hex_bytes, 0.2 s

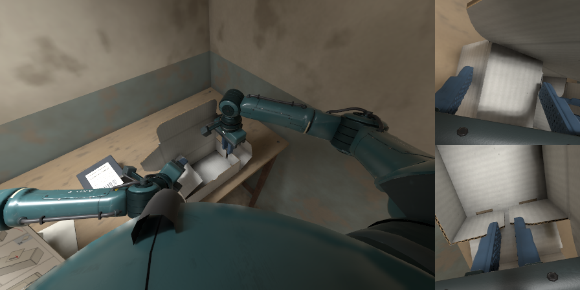R 38 514 397, -2 100 1, -62 -2 78, 18. L -134 490 283, 7 70 71, 63 -58 51, 81. Base. Camera 591, 0 78 63, 100 0 0

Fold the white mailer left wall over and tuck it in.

800800800800800800D0B7FA7A380A800800800812800800800
